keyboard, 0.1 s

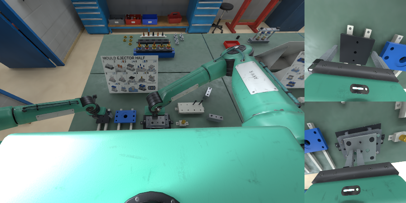R 15 630 231, 1 100 -1, 100 -1 2, 10. L -365 721 268, 1 100 0, 100 -1 2, 110. Base. Head -2 61. Camera 751, 0 88 48, 100 0 0

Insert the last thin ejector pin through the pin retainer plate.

R> z34 L> x40
